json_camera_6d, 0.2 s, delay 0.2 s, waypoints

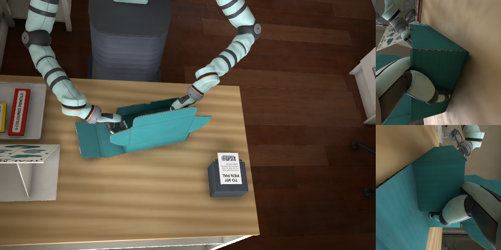R -239 39 1274, 25 82 51, 95 -32 5, 0, tips 13 33 104, 18 41 105, 4 45 105. L -35 -14 1345, -5 85 53, 94 -14 31, 21, tips 12 -22 105, 18 -55 105, 3 -55 105. Base. Camera 1221, 19 -41 -89
{"right": {"position": [-0.239, 0.039, 1.274], "rotation": [-0.201, -0.472, 0.859, 0.947, -0.319, 0.047], "gripper": 0.000, "thumb": [0.013, 0.033, 0.104], "index": [0.018, 0.041, 0.105], "middle": [0.004, 0.045, 0.105]}, "left": {"position": [-0.035, -0.014, 1.345], "rotation": [-0.337, -0.516, 0.788, 0.940, -0.136, 0.313], "gripper": 0.021, "thumb": [0.012, -0.022, 0.105], "index": [0.018, -0.055, 0.105], "middle": [0.003, -0.055, 0.105]}, "base": [0.000, 0.000, 0.000]}

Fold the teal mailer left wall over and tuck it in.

{"right": {"position": [-0.239, 0.043, 1.277], "rotation": [-0.203, -0.472, 0.858, 0.946, -0.321, 0.047], "gripper": 0.000, "thumb": [0.021, 0.060, 0.090], "index": [0.015, 0.021, 0.094], "middle": [0.004, 0.036, 0.100]}, "left": {"position": [-0.035, -0.007, 1.354], "rotation": [-0.331, -0.485, 0.809, 0.942, -0.121, 0.313], "gripper": 0.006, "thumb": [0.015, -0.032, 0.103], "index": [0.018, -0.055, 0.105], "middle": [0.004, -0.054, 0.105]}, "base": [0.000, 0.000, 0.000]}
